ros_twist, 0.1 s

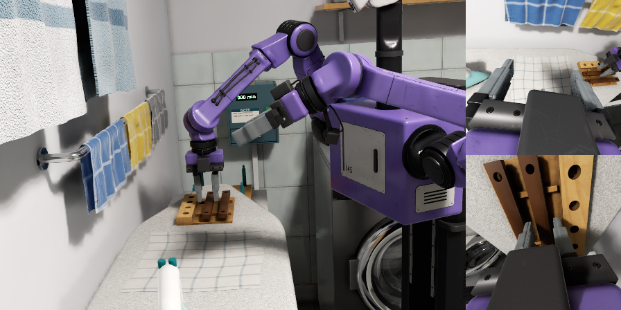R 480 -189 182, 0 1 -100, 93 -37 0, 33. L 500 191 420, 72 -51 -47, -57 -82 0, 94. Base. Camera 852 1120 612, -32 -92 -23, -94 34 -7

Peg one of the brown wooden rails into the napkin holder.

right_twist: {linear: {x: -0.004, y: -0.001, z: -0.042}, angular: {x: 0.00, y: 0.00, z: 0.00}}
right_gripper: {position: 0.033}
left_twist: {linear: {x: 0.000, y: 0.000, z: 0.000}, angular: {x: 0.00, y: 0.00, z: 0.00}}
left_gripper: {position: 0.094}
cmd_vel: {linear: {x: 0.000, y: 0.000}, angular: {z: 0.00}}
